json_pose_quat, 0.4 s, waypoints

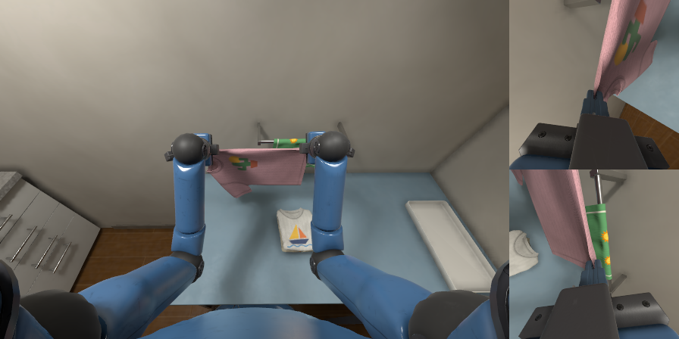R 597 -185 427, 68 0 -73, 73 3 68, 4. L 588 156 427, 68 0 -73, -73 -3 -68, 4. Base. Head 0 52. Camera 106 0 930, 62 0 -78, 0 -100 0
{"right": {"position": [0.597, -0.185, 0.427], "rotation": [0.261, 0.648, 0.669, 0.255], "gripper": 0.004}, "left": {"position": [0.588, 0.156, 0.427], "rotation": [0.256, -0.667, 0.649, -0.262], "gripper": 0.004}, "base": [0.000, 0.000, 0.000], "head": [0.001, 0.901]}

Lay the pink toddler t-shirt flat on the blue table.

{"right": {"position": [0.616, -0.073, 0.400], "rotation": [0.251, 0.660, 0.661, 0.253], "gripper": 0.000}, "left": {"position": [0.616, 0.268, 0.401], "rotation": [0.254, -0.659, 0.661, -0.253], "gripper": 0.003}, "head": [0.001, 0.904]}
